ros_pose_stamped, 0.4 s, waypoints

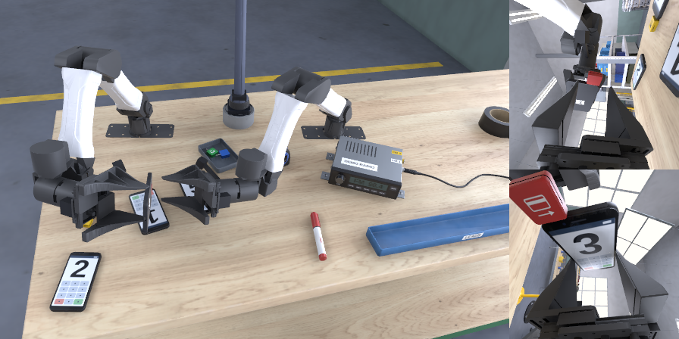R 531 -208 175, 40 92 6, -32 8 94, 67. L 437 -175 120, 36 -91 21, 32 -9 -94, 50. Camera 1097 -57 765, -74 8 -66, 6 100 6
right_pose: {position: {x: 0.5309, y: -0.2081, z: 0.1750}, orientation: {x: 0.026, y: 0.687, z: 0.677, w: 0.264}}
right_gripper: {position: 0.0671}
left_pose: {position: {x: 0.4370, y: -0.1746, z: 0.1204}, orientation: {x: -0.034, y: 0.629, z: -0.737, w: 0.244}}
left_gripper: {position: 0.0500}

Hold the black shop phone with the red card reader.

right_pose: {position: {x: 0.5309, y: -0.2079, z: 0.1747}, orientation: {x: 0.026, y: 0.687, z: 0.677, w: 0.264}}
right_gripper: {position: 0.0571}
left_pose: {position: {x: 0.4422, y: -0.1871, z: 0.1231}, orientation: {x: -0.033, y: 0.629, z: -0.736, w: 0.247}}
